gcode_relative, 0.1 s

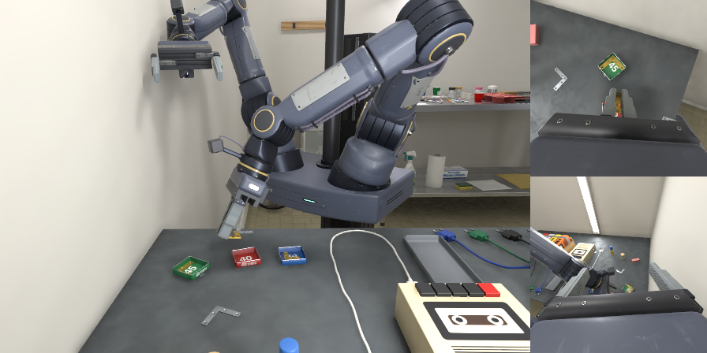R 470 -35 355, 53 75 -39, 82 -57 1, 110. L 508 82 64, 47 -19 -86, -57 -81 -13, 9. Camera 928 558 379, -72 -62 -31, -65 76 -3

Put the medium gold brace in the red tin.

T1 G91 G1 X0.1 Y0.5 Z0.0
T2 G91 G1 X-1.7 Y10.7 Z-4.3 A-0.1 B-1.0 C0.9 S0.0
